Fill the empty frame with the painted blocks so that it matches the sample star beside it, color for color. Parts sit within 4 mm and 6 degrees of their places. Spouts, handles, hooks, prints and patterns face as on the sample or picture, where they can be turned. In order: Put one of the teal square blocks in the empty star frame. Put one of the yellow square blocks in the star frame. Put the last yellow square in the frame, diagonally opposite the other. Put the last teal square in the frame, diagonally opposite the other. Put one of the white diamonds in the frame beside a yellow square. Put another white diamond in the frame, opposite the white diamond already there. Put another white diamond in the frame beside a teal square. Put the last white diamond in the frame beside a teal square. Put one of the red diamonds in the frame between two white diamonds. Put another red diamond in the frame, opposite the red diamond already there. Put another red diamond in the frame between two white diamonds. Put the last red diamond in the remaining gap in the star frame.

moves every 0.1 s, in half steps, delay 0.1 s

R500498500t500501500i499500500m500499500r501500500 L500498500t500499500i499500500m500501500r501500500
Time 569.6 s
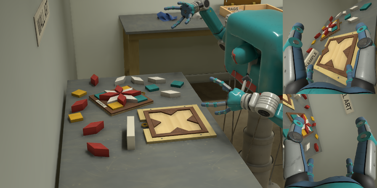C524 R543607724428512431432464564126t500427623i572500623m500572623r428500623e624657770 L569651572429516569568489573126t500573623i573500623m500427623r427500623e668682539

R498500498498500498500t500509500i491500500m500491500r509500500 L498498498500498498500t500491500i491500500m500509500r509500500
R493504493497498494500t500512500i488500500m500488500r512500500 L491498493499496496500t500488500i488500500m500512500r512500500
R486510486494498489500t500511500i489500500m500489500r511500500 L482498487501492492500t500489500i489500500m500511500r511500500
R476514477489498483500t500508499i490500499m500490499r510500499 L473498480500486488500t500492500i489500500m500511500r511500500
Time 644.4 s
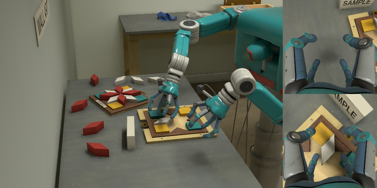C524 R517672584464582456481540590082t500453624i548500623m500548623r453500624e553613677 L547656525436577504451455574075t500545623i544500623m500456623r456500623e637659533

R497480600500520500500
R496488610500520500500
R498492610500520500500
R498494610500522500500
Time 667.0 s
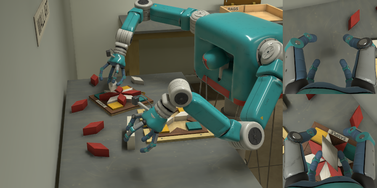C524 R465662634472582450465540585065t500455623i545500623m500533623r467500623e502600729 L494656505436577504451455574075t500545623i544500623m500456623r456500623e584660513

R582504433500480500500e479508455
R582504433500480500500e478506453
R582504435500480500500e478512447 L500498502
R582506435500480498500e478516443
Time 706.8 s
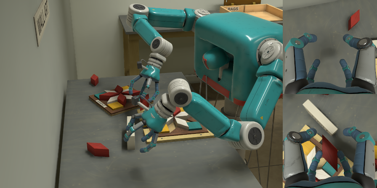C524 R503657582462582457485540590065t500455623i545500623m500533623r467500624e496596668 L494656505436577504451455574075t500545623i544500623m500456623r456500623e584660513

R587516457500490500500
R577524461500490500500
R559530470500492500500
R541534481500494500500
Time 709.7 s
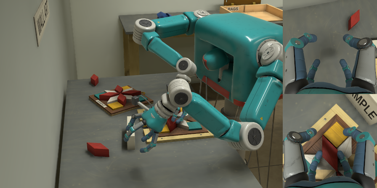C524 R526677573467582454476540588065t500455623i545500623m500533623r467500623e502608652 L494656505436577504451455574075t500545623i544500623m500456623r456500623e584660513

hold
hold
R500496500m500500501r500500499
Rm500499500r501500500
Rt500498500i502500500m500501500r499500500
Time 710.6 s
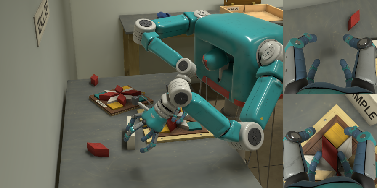C524 R526676573467582454475540588073t500451623i549500623m500537623r462500623e502608652 L494656505436577504451455574075t500545623i544500623m500456623r456500623e584660513

R500492500t500502500i498500500m500515500r491500500
R500492502m500514500
R502492502t500502500m500511500
hold
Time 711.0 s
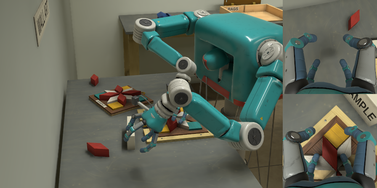C524 R526675573467582454475540588083t500452623i547500623m500549623r453500623e502607652 L494656505436577504451455574075t500545623i544500623m500456623r456500623e584660513

Rm500506500
Rm500504500
Rm500503500
R500496500t500496500i504500500m500507500r496500500
R500486500
R498474504500502500500
R485470523500510500500m500499500
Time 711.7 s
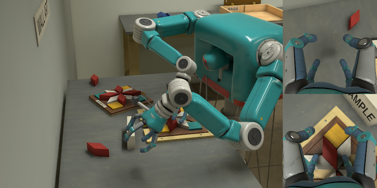C524 R526673573467582454475540588093t500450623i550500623m500556623r450500623e502605652 L494656505436577504451455574075t500545623i544500623m500456623r456500623e584660513

R467474543502520500500m500495500
R454482562502528498500
R444490576502534498500e476486557
R439496582502536498500e476488563
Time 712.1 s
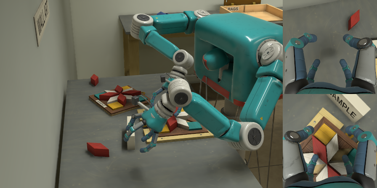C524 R518669583461583461491539592090t500449623i551500623m500552623r449500623e497602662 L494656505436577504451455574075t500545623i544500623m500456623r456500623e584660513

R439498584502536498500e476494569
R439502584502536496500e478500571
R437498584502536498500e484496571
R439496584502534498500e490492568
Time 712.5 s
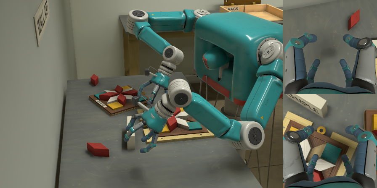C524 R503669601454585473517538591089t500449623i551500623m500552623r449500623e493601677 L494657505436577504451455574075t500545623i544500623m500456623r456500623e584660513

R441498584502534496500
R441498584502536496500
R439498584502536498500
R441498584502536498500
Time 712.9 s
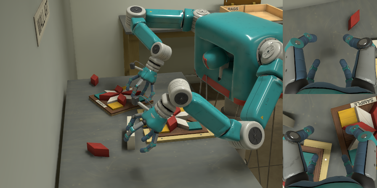C524 R490669620451586487541536584089t500449623i551500623m500552623r449500623e492600694 L494656505436577504451455574075t500545623i544500623m500456623r456500623e584660513

R441498586500536496500
R441496586500536496500e510490570
R441498586500536498500e514486562
R441496584500534498500 Le500502500
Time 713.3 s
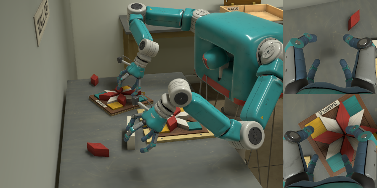C524 R477669639451587501563534570089t500449623i551500623m500552623r449500623e494598709 L494656505436577504451455574075t500545623i544500623m500456623r456500623e584660513

R441496586500536496500
R441496586500536496500
R443502586500536496500
R443498586498536498500
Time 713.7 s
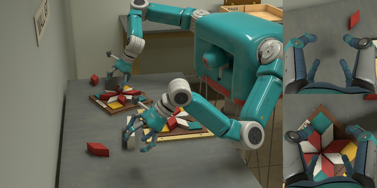C524 R464670658456589513580532550089t500449623i551500623m500552623r449500623e498597720 L494656505436577504451455574075t500545623i544500623m500456623r456500623e584660513

R443498586498536498500
R443496588498536498500
R443498586498536498500
R443500586498536498500
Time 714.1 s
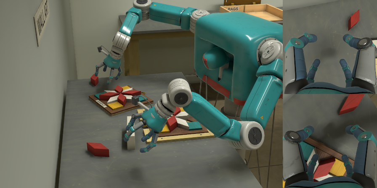C524 R452670675462590522590532529089t500449623i551500623m500552623r449500623e501598727 L494656505436577504451455574075t500545623i544500623m500456623r456500623e584660513

R443502586498536496500
R447502582498534498500
R450504578498532498500
R458506565498528498500
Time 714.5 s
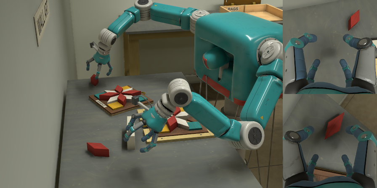C524 R439671696472591530596530501089t500449623i551500623m500552623r449500623e502600730 L494656505436577504451455574075t500545623i544500623m500456623r456500623e584660513

R468510549500522500500e494504488
R481512533500514500500e494504490
R489508518500510500500e498510496
R496504510e498510498
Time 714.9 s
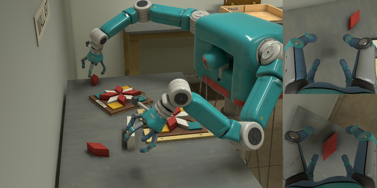C524 R433673706477591533595528486089t500449623i551500623m500552623r449500623e501602728 L494656505436577504451455574075t500545623i544500623m500456623r456500623e584659513

Re500504500
hold
hold
R502502500t500503500i496500500m500495500r504500500
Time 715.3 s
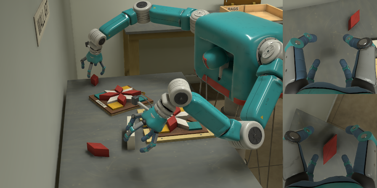C524 R432674707478591534595529485089t500449623i551500623m500552623r449500623e501602728 L494656505436577504451455574075t500545623i544500623m500456623r456500623e585659513

R500504500t500504500i495500500
R500508502500502500500i495500500m500495500r505500500
R502512502t500503500m500496500
R502516500t500503500
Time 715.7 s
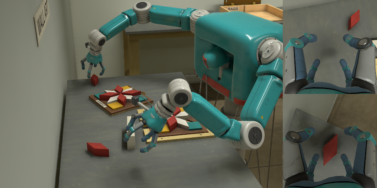C524 R432676707478591534595529484081t500453623i546500623m500547623r453500623e500603728 L494656505436577504451455574075t500545623i544500623m500456623r456500623e585659513

R502516500t500507500i487500499m500487499r513500499
R502512500t500501500i499500500m500499500r501500500
R502506502
hold
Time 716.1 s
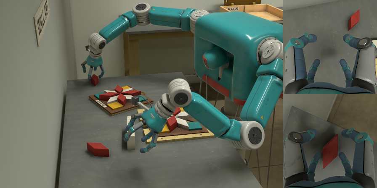C524 R432680707478591534595529484071t500457623i541500623m500541623r459500623e500605727 L494656505436577504451455574075t500545623i544500623m500456623r456500623e585659513

hold
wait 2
Rm500489500r511500500
hold
hold
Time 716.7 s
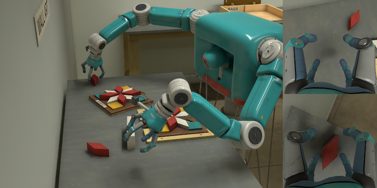C524 R432680707478591534595529484071t500455623i544500623m500540623r460500624e500605727 L494656505436577504451455574075t500545623i544500623m500456623r456500623e585659513

hold
Rm500497500r503500499
Rm500496500r504500499
Rm500495500r505500499
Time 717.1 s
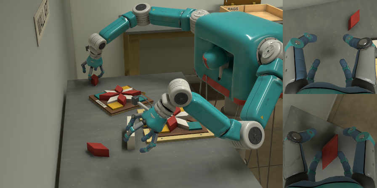C524 R432680707478591534595529484066t500455623i544500623m500535623r466500623e500605727 L494656505436577504451455574075t500545623i544500623m500456623r456500623e585659513

Rm500494500r506500499
Rm500493499r507500499
hold
Rm500493498r507500499
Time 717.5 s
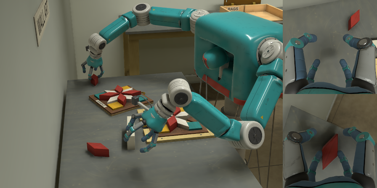C524 R432680707478591534595529484065t500455623i544500623m500533624r467500623e500605727 L494656505436577504451455574075t500545623i544500623m500456623r456500623e585659513

hold
R500494500
R502484500500498500500
R504470496500496500500
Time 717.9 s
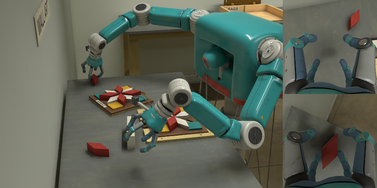C524 R432679707478591534595528485064t500455623i544500623m500533624r467500624e500605727 L494656505436577504451455574075t500545623i544500623m500456623r456500623e585659513

R514454486500492500500
R527444471500488500500
R546446450500484500500
R562454436500480500500
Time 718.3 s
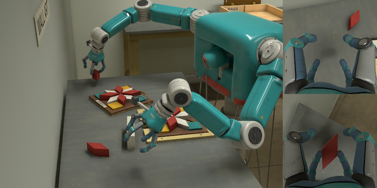C524 R437669700475591532596528493064t500455623i544500623m500533624r467500624e502599730 L494656505436577504451455574075t500545623i544500623m500456623r456500623e585659513

R570468426500478500500
R573478422500480500500e500478492
R573486422500480500500
R573492422500478498500
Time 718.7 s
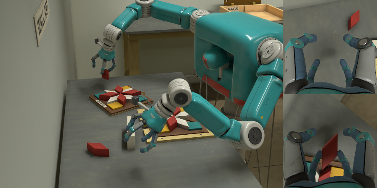C524 R453664683470591528595529508064t500455623i544500623m500533624r467500624e503594729 L494657505436577504451455574075t500545623i544500623m500456623r456500623e584660513

R573494422500480498500
R575496420500480500500
R575498420500480500500
R573498420500480500500
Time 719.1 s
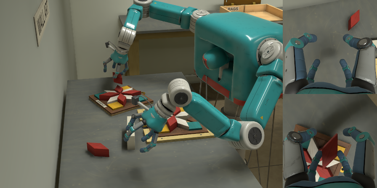C524 R468664666467591523593528523064t500455623i544500623m500533624r467500624e499595722 L494656505436577504451455574075t500545623i544500623m500456623r456500623e584660513

R573498420500478500500e478496439
R573498422500478498500
R575498422500480498500
R575498422500480500500
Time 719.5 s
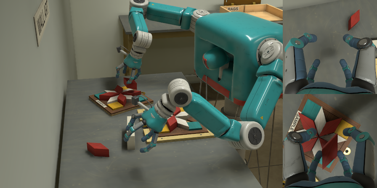C524 R484664648464592518588528538064t500455623i544500623m500533624r467500624e494595708 L494656505436577504451455574075t500545623i544500623m500456623r456500623e584660513

R573496420500480500500
R573496420500480500500
R573498422500480498500
R573498422500480498500
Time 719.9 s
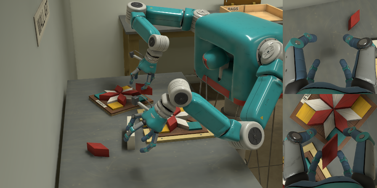C524 R500664630462592512582527551064t500455623i544500623m500533624r467500624e492597688 L494656505436577504451455574075t500545623i544500623m500456623r456500623e584660513

R573496420498480500500e511500404
R575498422498480500500
R575498422500478500500
R573498422500478500500
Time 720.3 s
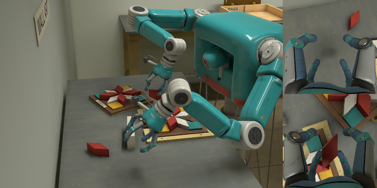C524 R516664612460592506573528563064t500455623i544500623m500533624r467500624e496598667 L494656505436577504451455574075t500545623i544500623m500456623r456500623e584660513

R573496420500480500500
R575498422500480500500
R574500424500480500500
R568504430500482500500
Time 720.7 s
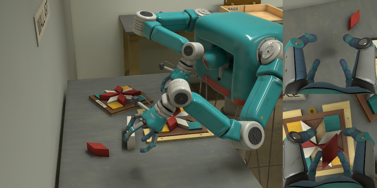C524 R532664595460592500562527573064t500455623i544500623m500533624r467500624e506599647 L494656505436577504451455574075t500545623i544500623m500456623r456500623e584660513

R554512442498484500500
R543518455498486500500
R525522473500492500500
R514520488500494498500
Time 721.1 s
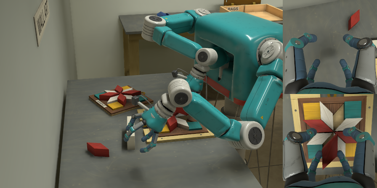C524 R541668585460592496555527579064t500455623i544500623m500533624r467500624e513602637 L494656505436577504451455574075t500545623i544500623m500456623r456500623e584660513

R506512498
hold
hold
hold
R498498500498500502500
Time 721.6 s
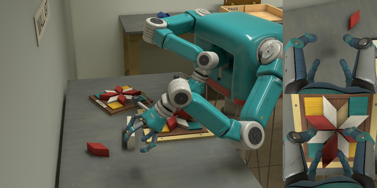C524 R542670584461592495554527580064t500455623i544500623m500533624r467500624e513603637 L494656505436577504451455574075t500545623i544500623m500456623r456500623e584660513

hold
R498500502498500500500
R498500502
R498504502
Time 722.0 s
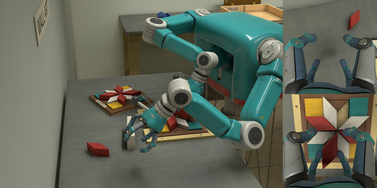C524 R541670584460592494554528579064t500455623i544500623m500533624r467500624e513603637 L494656505436577504451455574075t500545623i544500623m500456623r456500623e584660513

R500506500
R500508500
R498506502
R494504502
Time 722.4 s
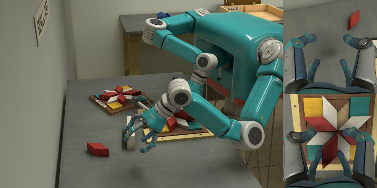C524 R540672584460592494554528579064t500455623i544500623m500533624r467500624e513604638 L494656505436577504451455574075t500545623i544500623m500456623r456500623e584660513

R490502504
R492502502
R498504502
R502508500
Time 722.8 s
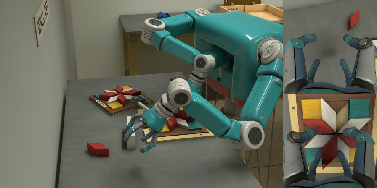C524 R539673585460592494554528579064t500455623i544500623m500533623r467500624e512605639 L494656505436577504451455574075t500545623i544500623m500456623r456500623e584660513

R504512500
R502512500
R502510500
R502506500
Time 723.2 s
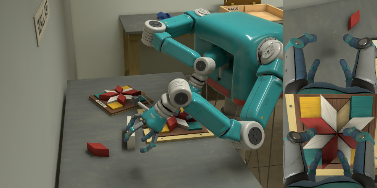C524 R539676585460592494554528579064t500455623i544500623m500533623r467500624e512606638 L494656505436577504451455574075t500545623i544500623m500456623r456500623e584660513

R504502500
hold
R502498502
hold
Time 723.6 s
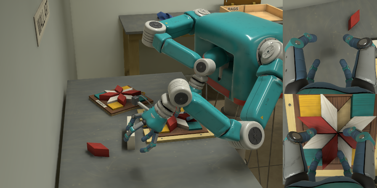C524 R539677585460592494554528579064t500455623i544500623m500533623r467500624e512607638 L494656505436577504451455574075t500545623i544500623m500456623r456500623e584660513

hold
Rm500500499r501500500
R500498500m500500499r501500500
Rt500499500i501500500m500501500r499500500
Rt500497500i503500500m500501500r498500500
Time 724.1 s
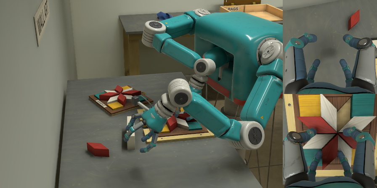C524 R539677585460592494554528579066t500455623i544500623m500535623r466500624e512607638 L494656505436577504451455574075t500545623i544500623m500456623r456500623e584660513

R500496500t500496500i504500500m500502500r497500500
R500494500t500495500i505500500m500504500r496500500
Rt500498500i502500500m500513500r488500499
R502494502t500501500i499500500m500511500r490500499
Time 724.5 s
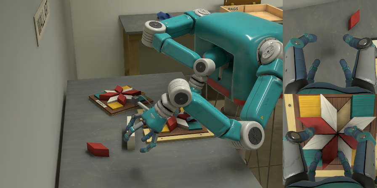C524 R539677584460592494554528579073t500450623i549500623m500537623r462500624e512607638 L494656505436577504451455574075t500545623i544500623m500456623r456500623e584660513

R502492502t500503500
R502492500m500505500
Rm500502500r499500500
hold
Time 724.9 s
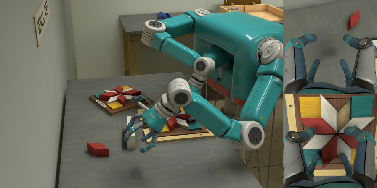C524 R539676585460592494554528579081t500453623i547500623m500547623r453500623e512606638 L494656505436577504451455574075t500545623i544500623m500456623r456500623e584660513

hold
R502486502 L492500508
R498474504 L481502517
R482468515498496502500 L465506529500502498500
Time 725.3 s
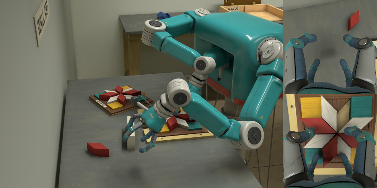C524 R539673585460592494554528579081t500453623i547500623m500547623r453500623e512605639 L492657507436577504451455574075t500545623i544500623m500456623r456500623e583659514

R463468531498492504500 L451510540500502496500
R444472548500490504500 L434516552500502496500e449486532
R430478558500488506500 L422518561500502496500e439482542
R422484563498486506500 L418520567498504496500e441470536
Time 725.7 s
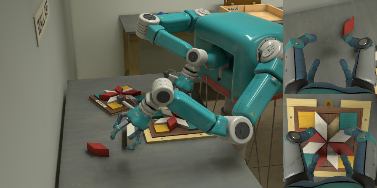C524 R527668594458590490547531583081t500453623i547500623m500547623r453500623e503599651 L478661517439579506450456575075t500545623i544500623m500456623r456500623e572656520

R420486565498486506500 L418520567498504496500e443460530
R420486567500486506500 L422522563500502496500e445454528
R420484567500486506500 L428526556500502496500e449454532
R420484567498486506500 L443526546500502498500
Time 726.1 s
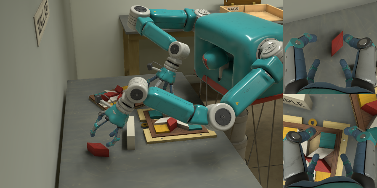C524 R509665608456588485536533587081t500453623i547500623m500547623r453500623e495595673 L461667531442581506451459577075t500545623i544500623m500456623r456500623e560646527

R420486567498486504500e488482612 L459526535500502498500
R420486567498488504500e498480610 L475522523
R420484565498488506500 L488516510
R422486565498486506500 L498510502500500500500
